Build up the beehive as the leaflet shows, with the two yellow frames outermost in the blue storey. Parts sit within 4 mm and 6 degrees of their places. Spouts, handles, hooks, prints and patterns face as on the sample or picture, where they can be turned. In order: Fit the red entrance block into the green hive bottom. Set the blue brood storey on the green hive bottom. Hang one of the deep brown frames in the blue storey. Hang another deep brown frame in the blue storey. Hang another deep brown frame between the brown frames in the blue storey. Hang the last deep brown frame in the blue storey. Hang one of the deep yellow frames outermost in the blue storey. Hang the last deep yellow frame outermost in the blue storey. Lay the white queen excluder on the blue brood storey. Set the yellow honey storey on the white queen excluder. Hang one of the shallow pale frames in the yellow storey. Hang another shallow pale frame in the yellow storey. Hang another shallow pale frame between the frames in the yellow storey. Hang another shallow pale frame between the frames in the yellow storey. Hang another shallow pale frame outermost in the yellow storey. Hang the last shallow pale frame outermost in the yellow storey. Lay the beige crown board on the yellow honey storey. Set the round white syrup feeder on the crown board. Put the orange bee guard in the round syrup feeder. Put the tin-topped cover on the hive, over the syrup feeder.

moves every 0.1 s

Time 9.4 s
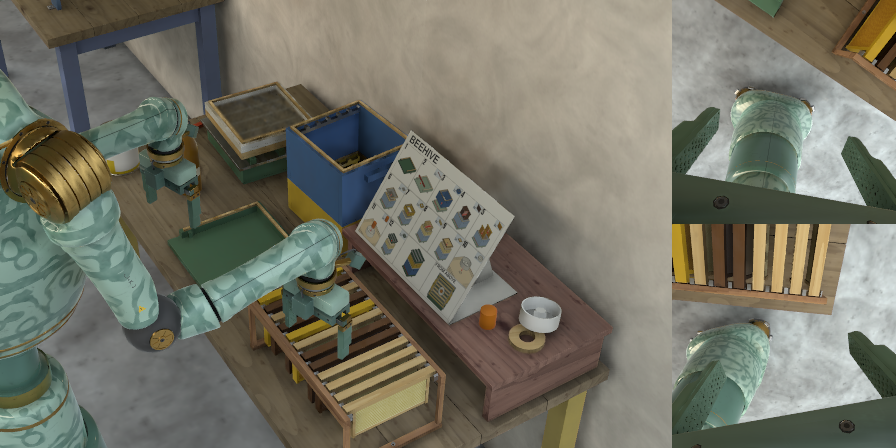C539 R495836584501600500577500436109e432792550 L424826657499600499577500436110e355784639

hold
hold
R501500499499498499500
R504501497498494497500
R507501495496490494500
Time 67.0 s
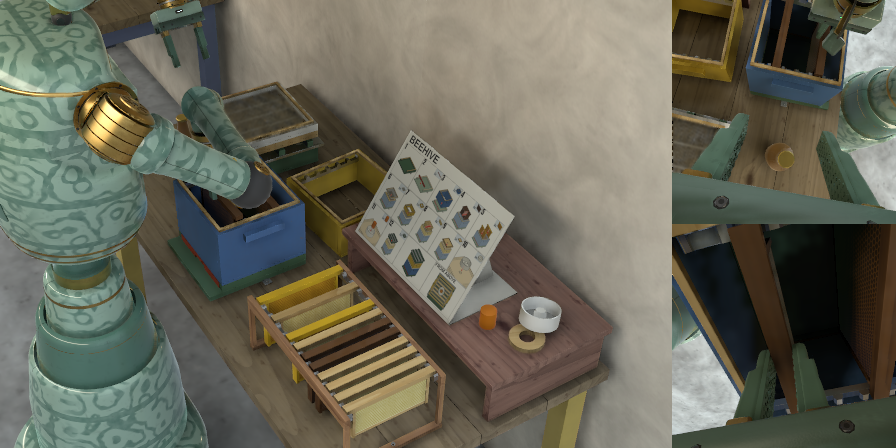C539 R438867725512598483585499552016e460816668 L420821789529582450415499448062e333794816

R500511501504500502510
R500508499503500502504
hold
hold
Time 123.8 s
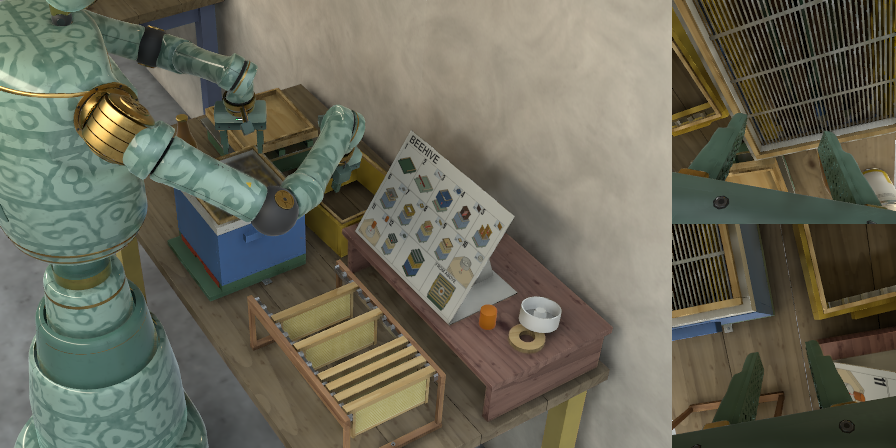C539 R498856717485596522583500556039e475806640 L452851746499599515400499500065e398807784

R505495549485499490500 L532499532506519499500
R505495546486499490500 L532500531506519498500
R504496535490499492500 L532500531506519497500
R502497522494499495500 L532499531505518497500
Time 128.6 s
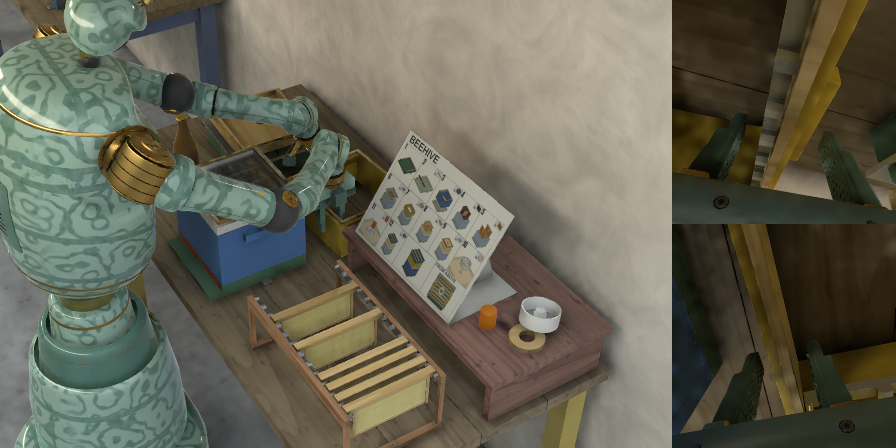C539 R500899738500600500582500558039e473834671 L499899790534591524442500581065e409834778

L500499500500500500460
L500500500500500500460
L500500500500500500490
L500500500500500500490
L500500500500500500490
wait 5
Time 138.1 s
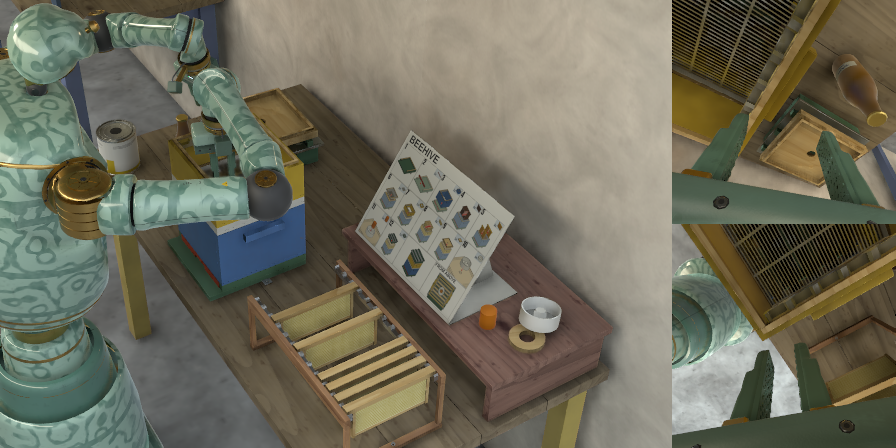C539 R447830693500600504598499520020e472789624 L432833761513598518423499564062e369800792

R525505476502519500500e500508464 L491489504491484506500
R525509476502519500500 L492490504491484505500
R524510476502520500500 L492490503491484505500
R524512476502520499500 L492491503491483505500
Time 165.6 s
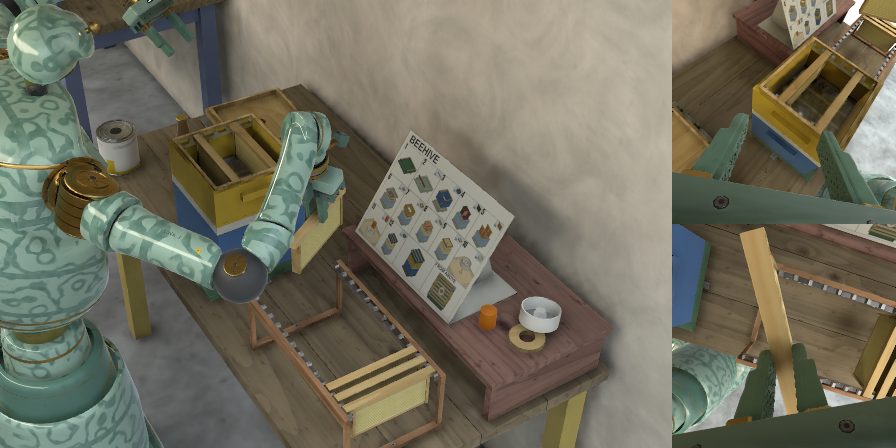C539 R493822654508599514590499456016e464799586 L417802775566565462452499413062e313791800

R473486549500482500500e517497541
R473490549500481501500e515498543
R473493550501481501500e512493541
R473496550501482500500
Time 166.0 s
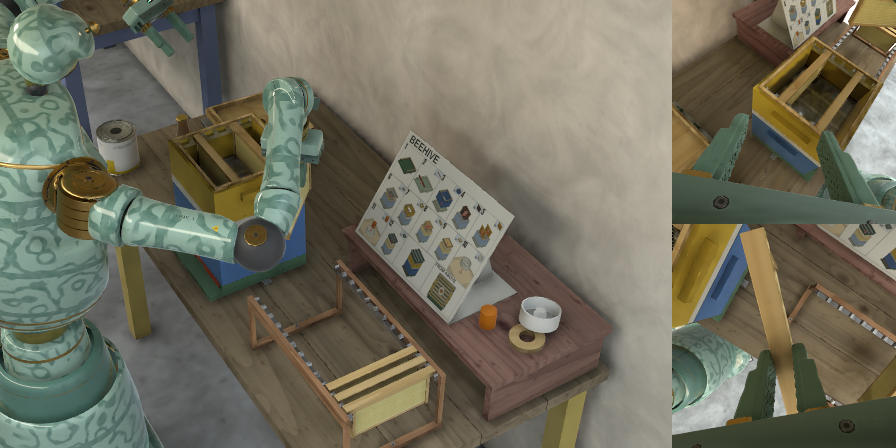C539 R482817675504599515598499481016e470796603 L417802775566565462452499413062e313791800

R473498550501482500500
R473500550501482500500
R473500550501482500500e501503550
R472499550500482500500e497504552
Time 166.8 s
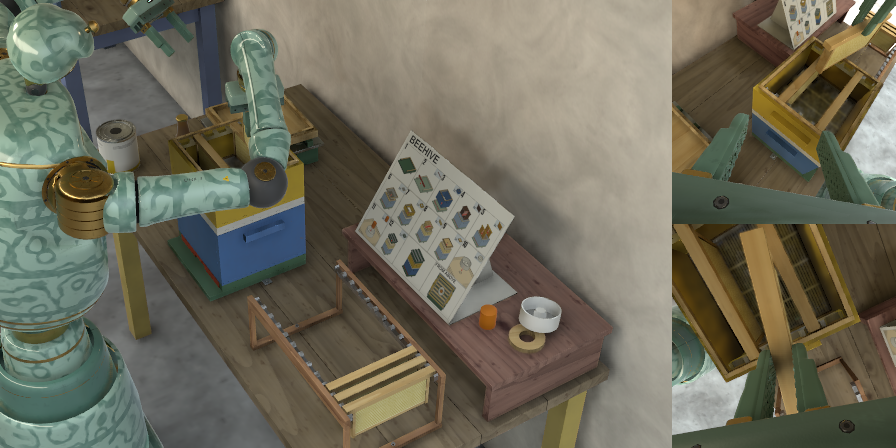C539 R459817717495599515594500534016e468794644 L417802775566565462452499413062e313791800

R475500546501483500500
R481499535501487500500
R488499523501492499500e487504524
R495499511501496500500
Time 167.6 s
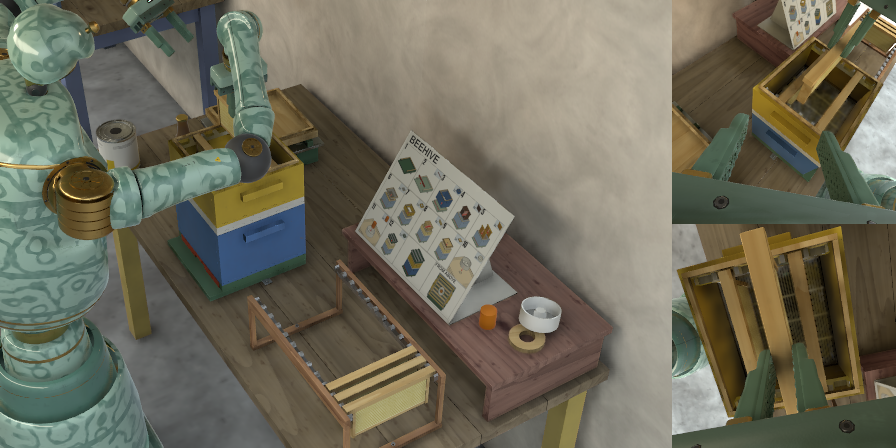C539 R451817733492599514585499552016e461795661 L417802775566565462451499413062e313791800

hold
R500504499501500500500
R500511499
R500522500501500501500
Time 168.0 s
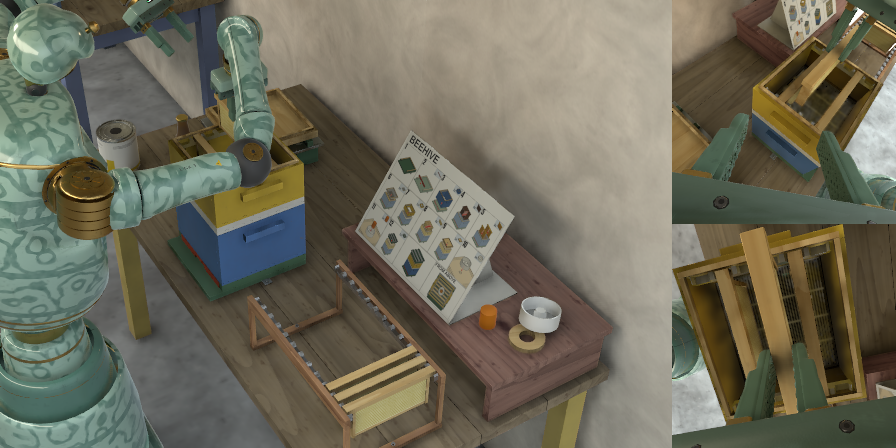C539 R451820733492599515585499552016e461797661 L417802775566565462451499413062e313791800

R500531500502500501500
R499537500503501501500
R499536500502501501500e493536495
R499527500501500501500
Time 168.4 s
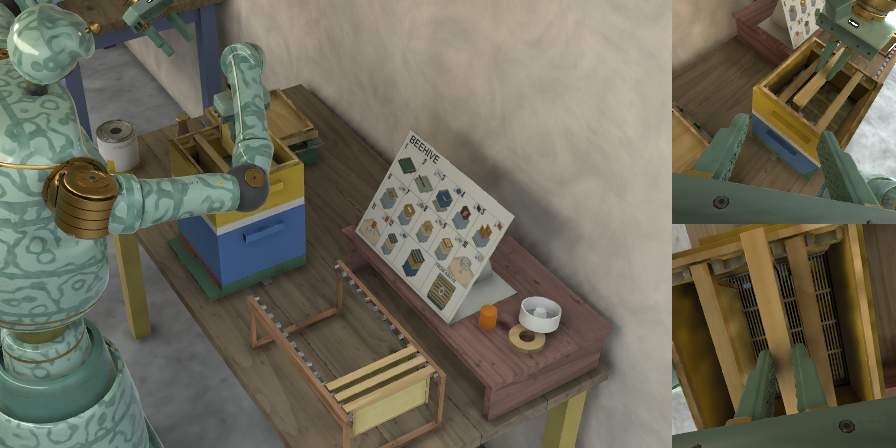C539 R451835734490598518586499552016e459810658 L417802775566565462452499413062e313791800

R499517499
R500509498
R501506497
R501507498498500499500
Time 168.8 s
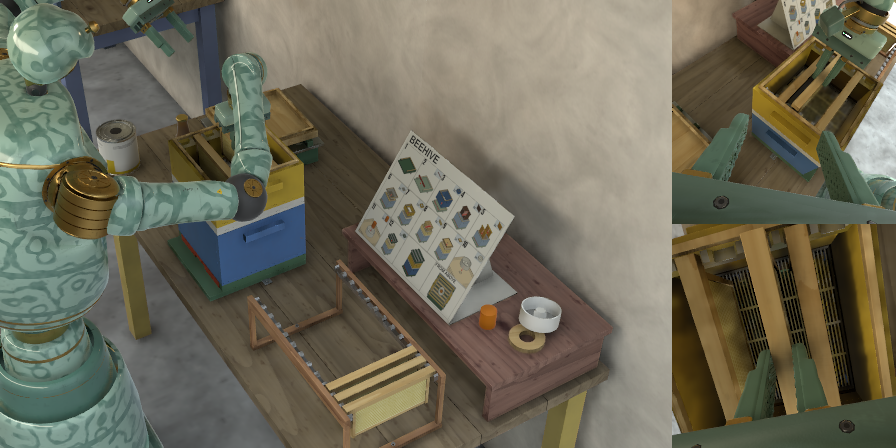C539 R451840733490598518586499552016e458815657 L417802775566565462451499413062e313791800

R500510499496500498510
R500507500497500498504
R500502500
hold
hold
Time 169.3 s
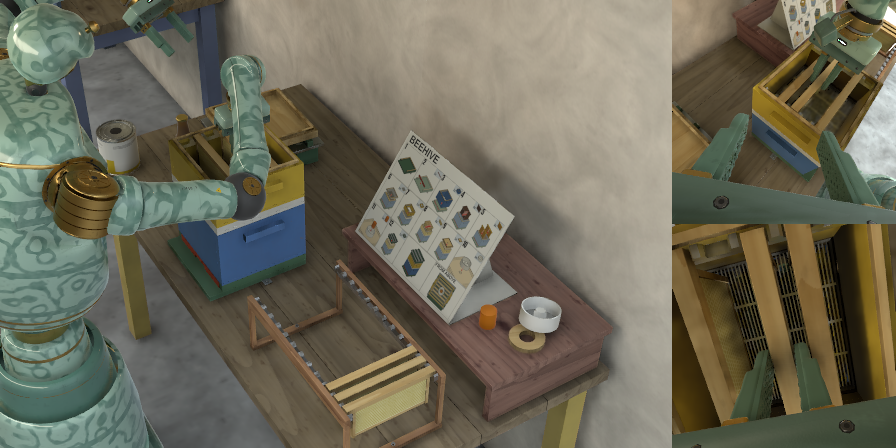C539 R451842733492599514585499552020e458815658 L417802775566565462451499413062e313791800

hold
R500492499
R502484496500501500500
R508476484500506500500
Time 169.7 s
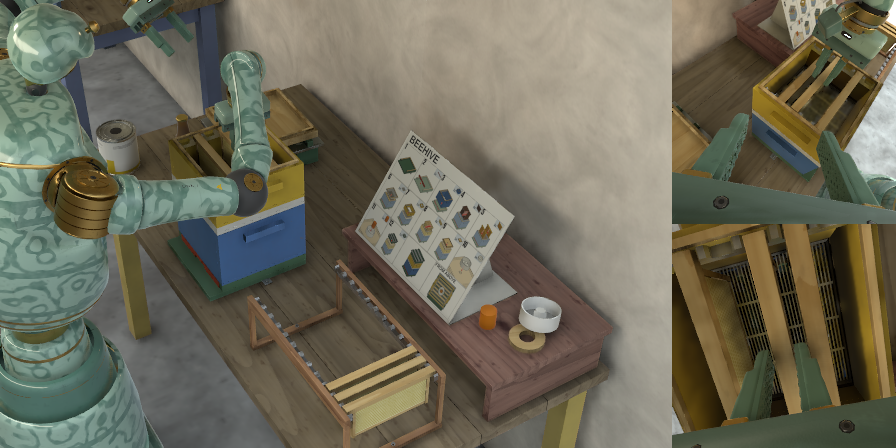C539 R452838732493599514586499551020e459813658 L417802775566565462451499413062e313791800

R515474471500510500500e519482474
R521478460500514500500e521485462
R525486454500516500500e520489455
R526492452500516501500e517493450
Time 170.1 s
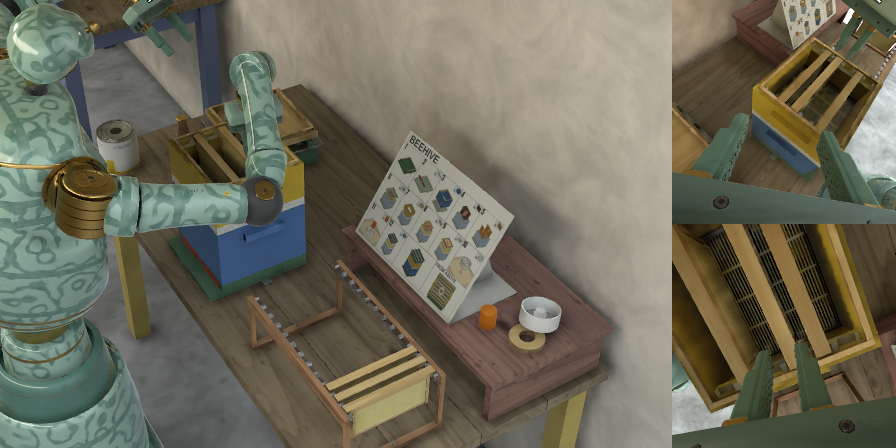C539 R461830715496599516595498532020e467807644 L417802775566564462451499413062e313791800

R526497451500517501500e513496449
R526500450499517500500e508497449
R526502450499517500500e504499449
R526504451500517501500e500501450
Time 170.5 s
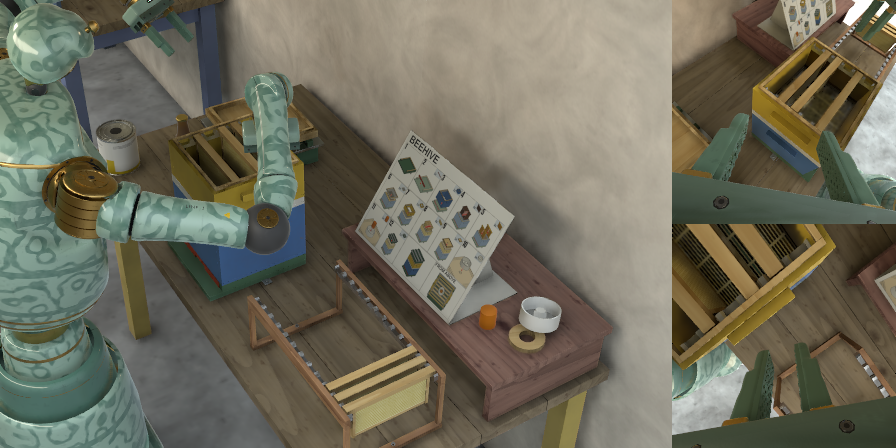C539 R472830695500598517600499508020e471806622 L417802775566564462451499413062e313791800

R526507451500517501500e497502451
R526509451499517500500e494503453
R525510451499517500500e491504455
R525511452500516500500
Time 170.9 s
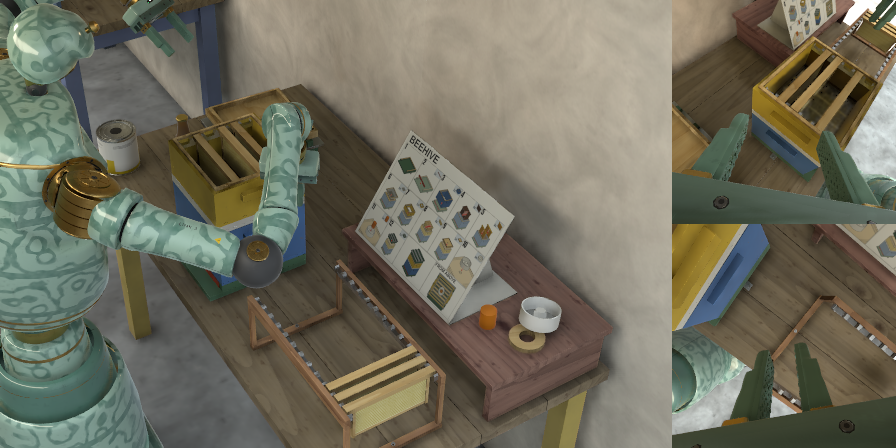C539 R483834675504598517599499484020e468807602 L417802775566565462451499413062e313791800

R525513453500516500500
R525515453499516500500
R525515453499516500500
R525515453500516500500
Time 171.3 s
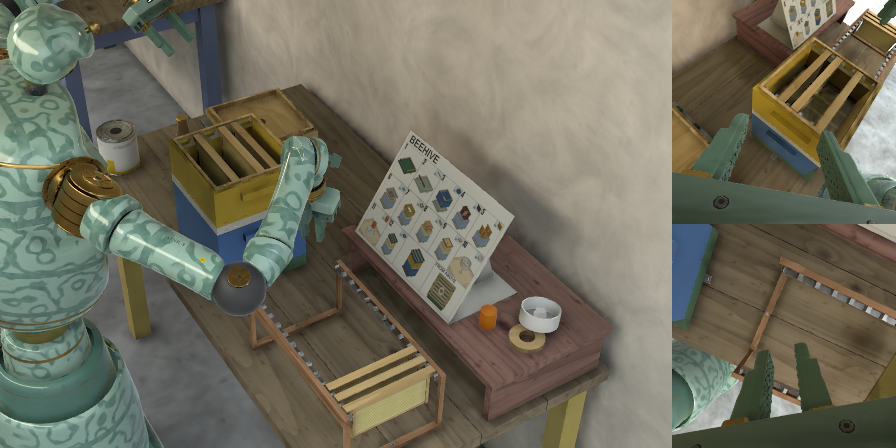C539 R493840655507599516592500461020e462808586 L417802775566565462451499413062e313791800

R524515453500516500500
R524515453500516500500e483498473
R525515453499517499500
R525515453499517499500
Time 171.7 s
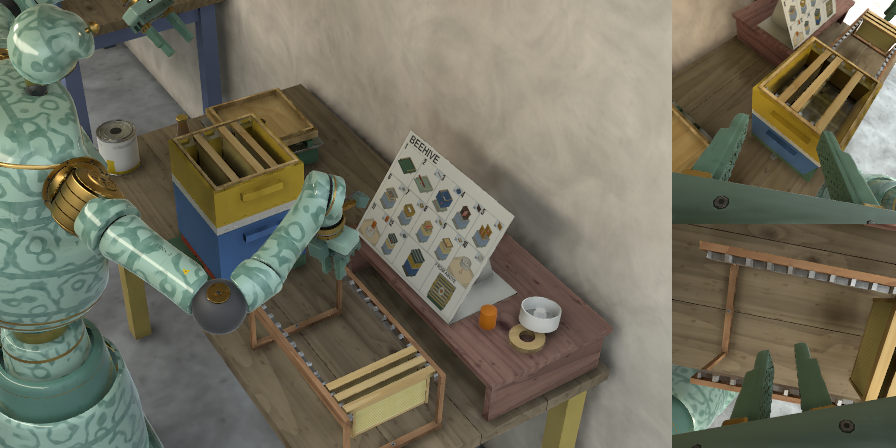C539 R504847636511599513580499440020e455807574 L417802775566565462451499413062e313791800

R525514453500516500500
R524514453500516500500
R524515453500516499500
R524515454500516499500
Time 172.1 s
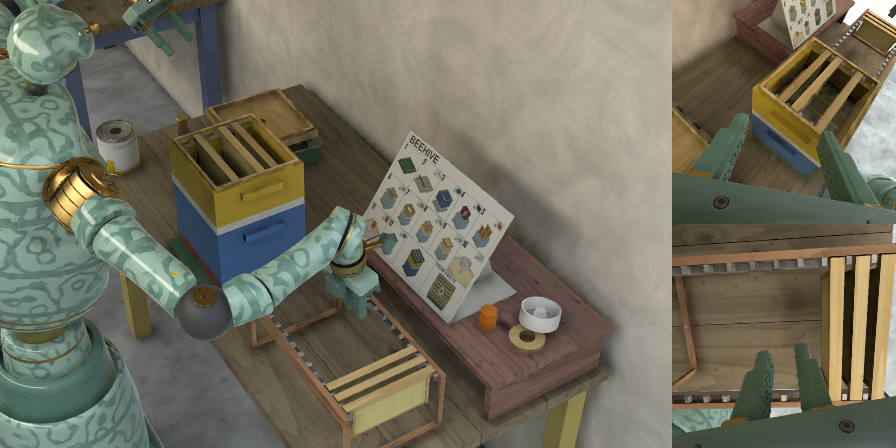C539 R514853616513598511564500423020e449804567 L417802775566565462451499413062e313791800

R522513457500515500500
R517510467499511500500
R511506479499507499500
R505503491500504499500
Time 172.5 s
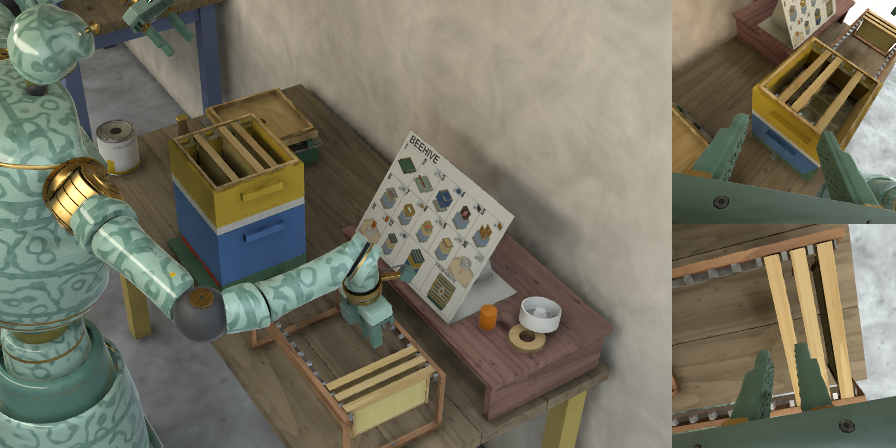C539 R521857604515598509553500415020e448803565 L417802775566565462452499413062e313791800

R501500497
hold
hold
R500506500
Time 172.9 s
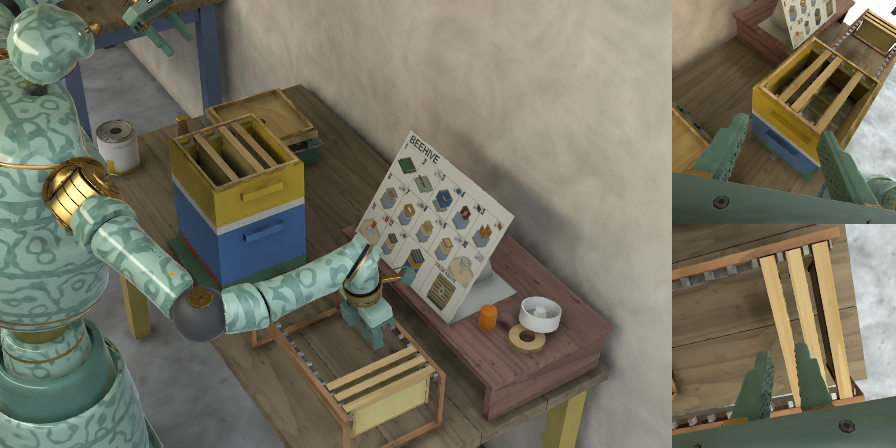C539 R521857604515598509552500415020e448803565 L417802775566565462451499413062e313791800

R500514500
R499526500
R499534500499499501500
R499533500
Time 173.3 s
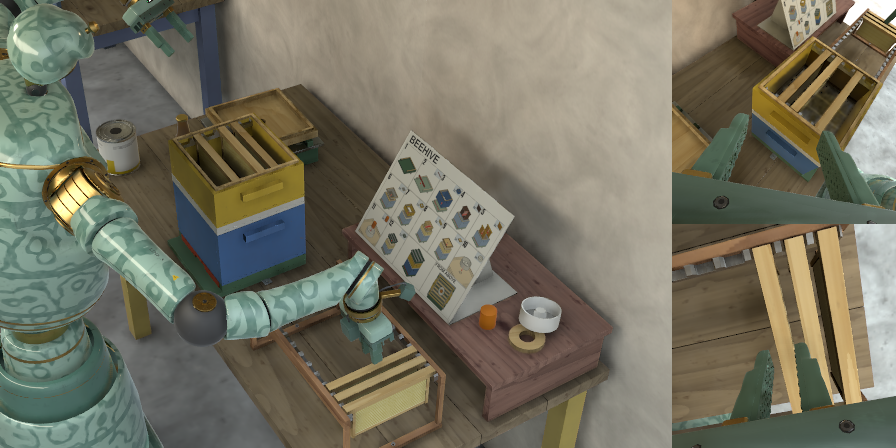C539 R521869604514599508553500415020e448807566 L417802775566565462451499413062e313791800

R499527500
R499520499
R500515500
R500508500
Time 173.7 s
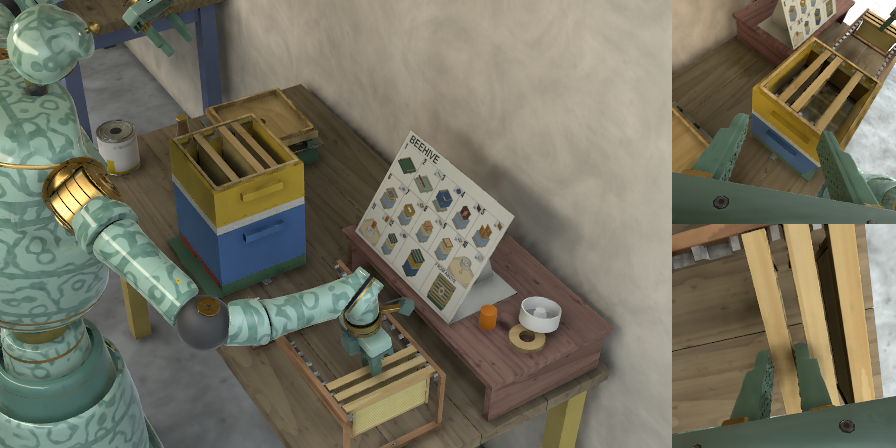C539 R521877604514599508553500415020e449811568 L417802775566565462451499413062e313791800

hold
hold
R499499500500500499480
hold
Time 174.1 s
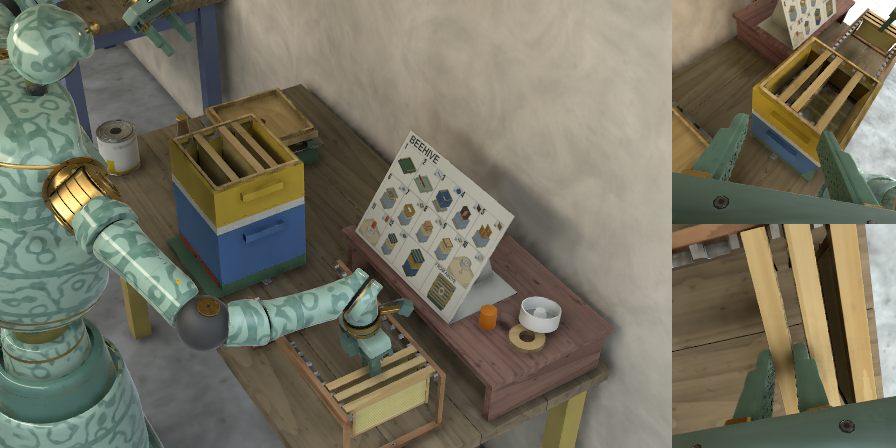C539 R520877604515599508553499415016e448811568 L417802775566565462451499413062e313791800

hold
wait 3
R500491500
R500481500
R500466500
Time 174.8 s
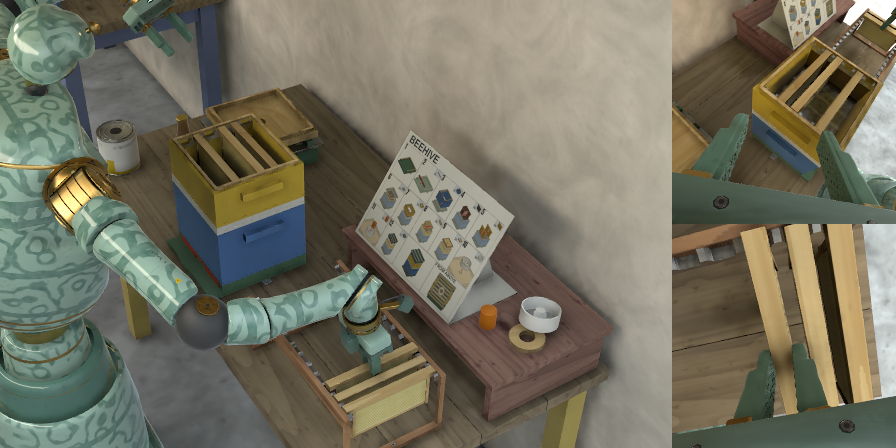C539 R521874604515599508553499415016e448809567 L417802775566565462451499413062e313791800

R500454500
R499446502
R496445506500498501500
R490450515500494501500
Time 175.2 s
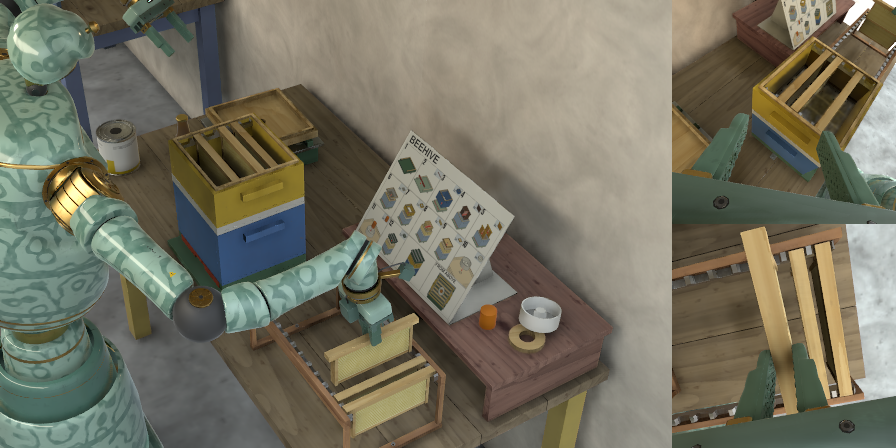C539 R520856604515599508553499415016e448802565 L417802775566565462452499413062e313791800

R484456526500491500500
R479464535500488500500
R476470540501486500500
R474474543501484501500
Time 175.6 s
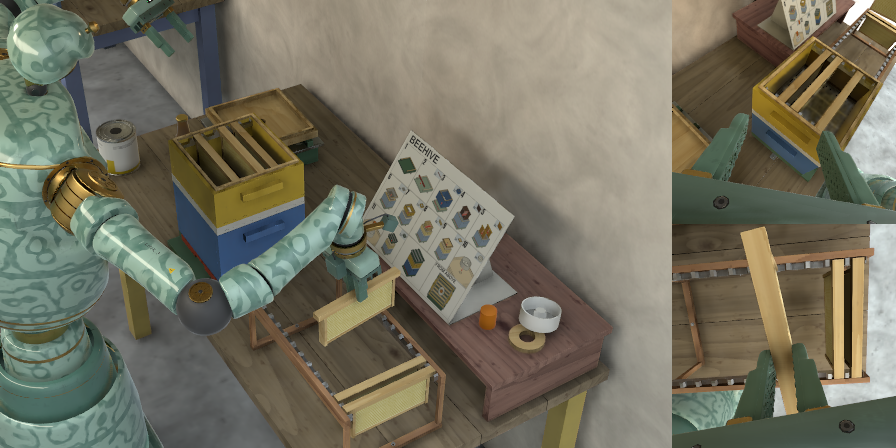C539 R512838618514598510566499425016e450800567 L417802775566565462452499413062e313791800

R473475543500484501500
R473475544500484501500
R473475544500484500500
R473476544500484500500
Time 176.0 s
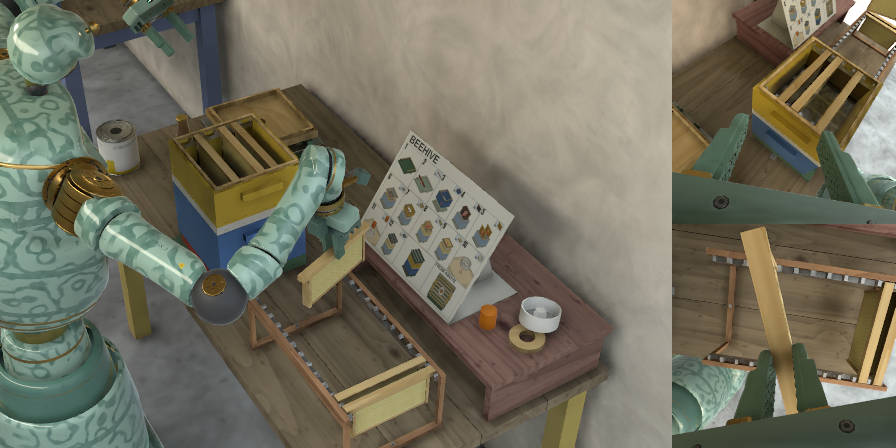C539 R502829633511599513580499440016e456800574 L417802775566565462452499413062e313791800

R473478545501484500500
R472481546501484501500
R472485546500484501500
R472488546500483500500
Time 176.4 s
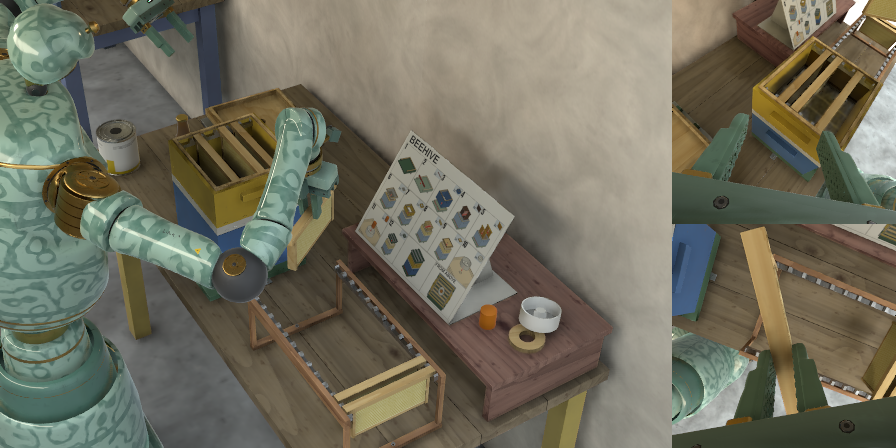C539 R490820654507599515593499462016e464798585 L417802775566565462452499413062e313791800

R471491547501483500500
R470494547501483500500
R471497547501483500500
R471498547500483500500
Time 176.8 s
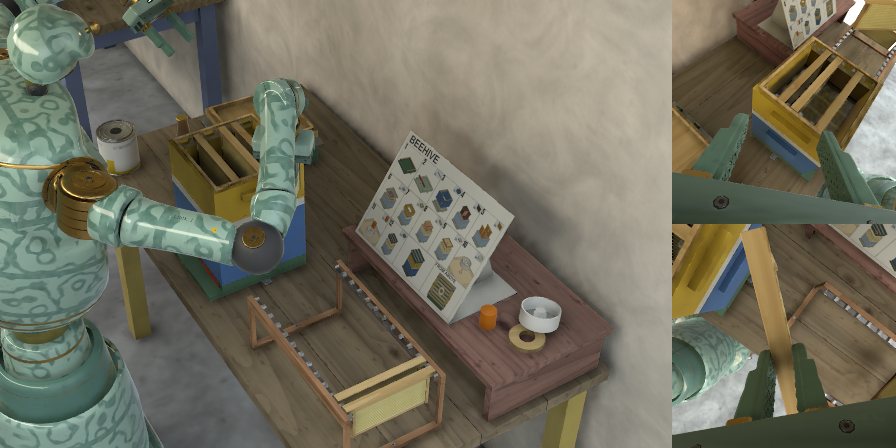C539 R478817674504599516599499486016e470796601 L417802775566565462452499413062e313791800

R471499548500483500500
R471499547501483500500
R471499547501483501500e502504549
R471499547501483501500e498504552
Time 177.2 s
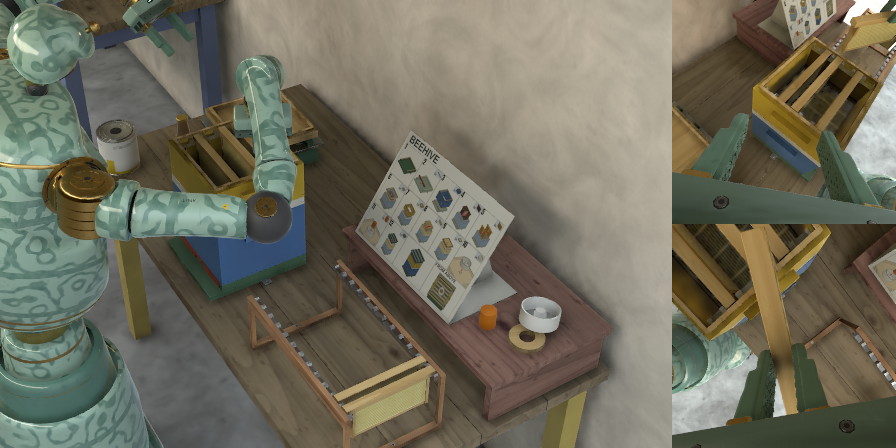C539 R466817694499599516599499511016e472796621 L417802775566565462452499413062e313791800

R470500547501483500500
R470500547501483499500e493496548
R471500547501483500500
R473499546501484500500
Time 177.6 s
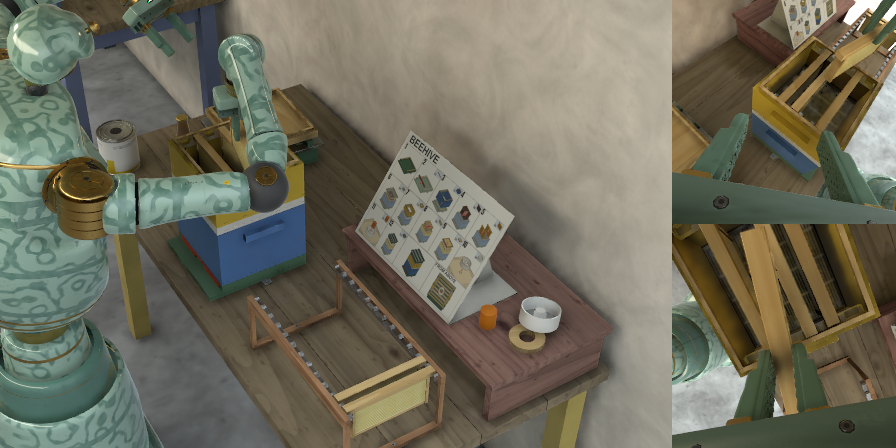C539 R453817714495599516594499535016e469795642 L417802775566565462452499413062e313792800

R474499543501485500500
R479499533501488500500
R487499521501492500500
R495499510
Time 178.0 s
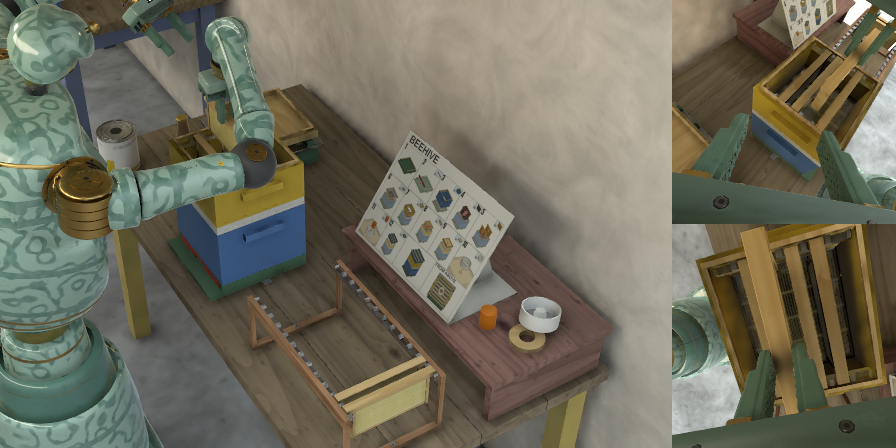C539 R445817729492599515586499551016e463795657 L417802775566565462452499413062e313792800

Re497503505
R500499500500500500500
hold
R500501499
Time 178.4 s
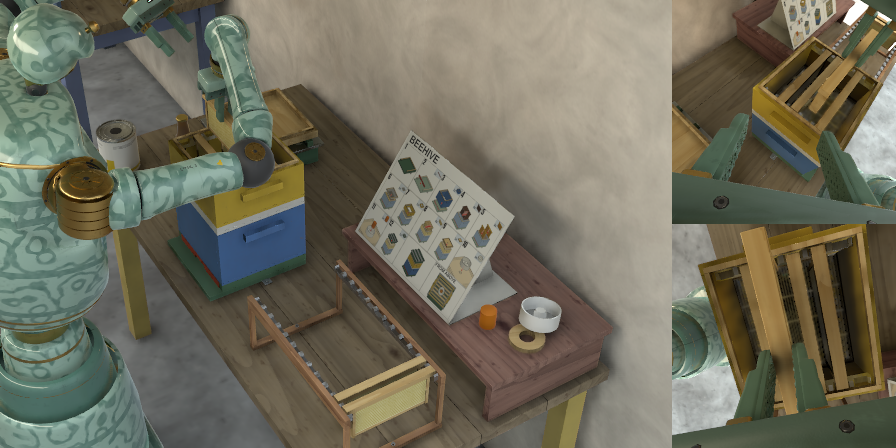C539 R444817729492599515585499552016e462795658 L417802775566565462451499413062e313791800

R500505499
R500511499499500499500
R500521499498500499500
R499530498498499499500
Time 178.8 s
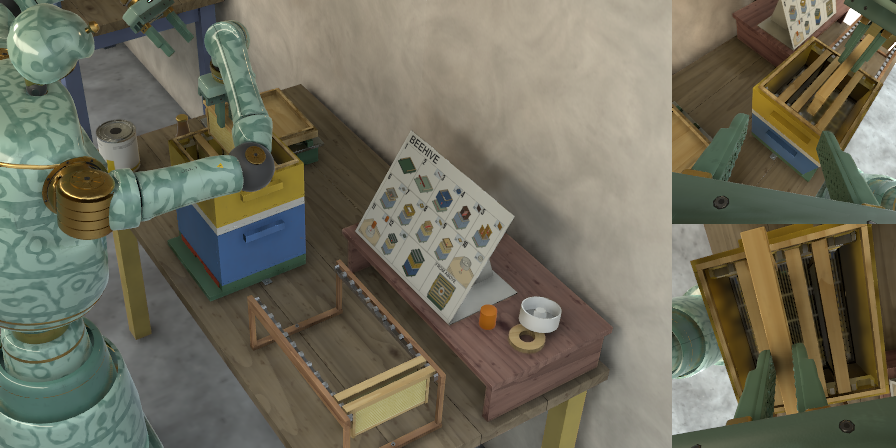C539 R445822729493599513585499552016e462798658 L417802775566565462452499413062e313791800

R500536498498499499500e495529499
R500535498498500498500e494529500
R499527499498500499500
R499517500
